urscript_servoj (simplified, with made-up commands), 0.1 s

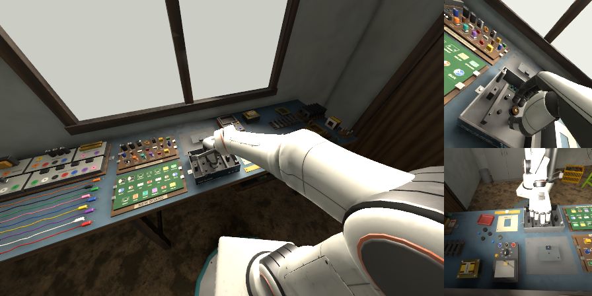R joints -28 -7 131 -10 21 1, 486 248 26, 0 0 -100, 90 44 1, 36, tips 21 37 177, 34 95 178, 9 94 178, -14 57 94, -31 55 84. Torso joints 338. Base. Head 4 45. Camera 21 163 606, 70 5 -71, 8 -100 0
servoj([-0.4943, -0.1244, 2.2915, -0.1750, 0.3746, 0.0169])
rq_move(188)
set_thumb([0.021, 0.037, 0.177])
set_index([0.034, 0.095, 0.178])
set_middle([0.009, 0.094, 0.178])
set_ring([-0.014, 0.057, 0.094])
set_little([-0.031, 0.055, 0.084])
set_torso([0.338])
set_base([0.000, 0.000, 0.0000])
set_head([0.0755, 0.7941])

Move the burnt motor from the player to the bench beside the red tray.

servoj([-0.4944, -0.1245, 2.2936, -0.1757, 0.3715, 0.0192])
rq_move(232)
set_thumb([0.023, 0.057, 0.171])
set_index([0.032, 0.085, 0.175])
set_middle([0.008, 0.084, 0.175])
set_ring([-0.014, 0.057, 0.090])
set_little([-0.030, 0.056, 0.081])
set_base([0.000, 0.000, 0.0003])
set_head([0.0768, 0.7939])
